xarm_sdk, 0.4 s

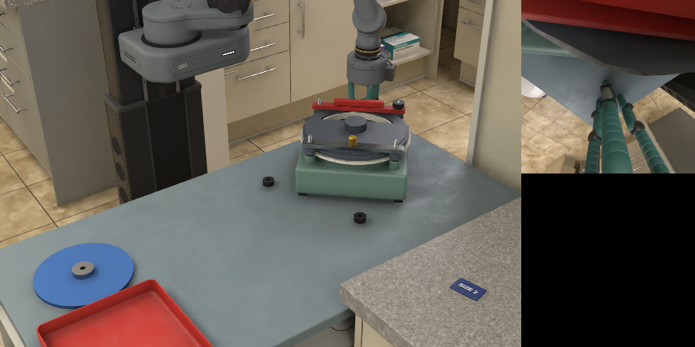R 375 377 17, -1 0 -100, 8 -100 0, 37. Base. Camera 1741 -803 993, -72 45 -53, 55 84 -3
arm.set_servo_cartesian([374.6, 377.1, 16.7, 179.9, 0.4, 4.5])
arm.set_gripper_position(244)
base.move(0.0, 0.0, 0.0)

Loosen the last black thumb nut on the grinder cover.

arm.set_servo_cartesian([376.8, 377.0, 48.9, 179.6, 0.2, -20.0])
